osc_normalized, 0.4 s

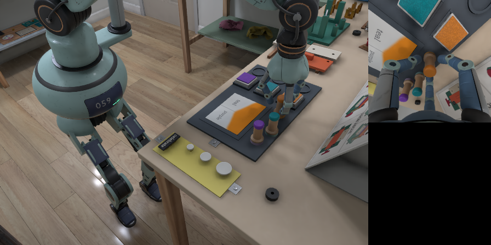R 564 241 44, 0 0 -100, 98 20 0, 39, tips 0 -27 147, 24 14 147, -24 14 147. Base. Camera 822 -320 541, -55 47 -69, 70 70 -9

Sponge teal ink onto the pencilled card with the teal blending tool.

[0.000, 0.000, 0.062, 0.000, 0.000, 0.056, 0.45, 0.000, 0.000, 0.000, 0.000, 0.000, 0.000, 0.000, 0.000, 0.000, 0.000, 0.000, 0.000]
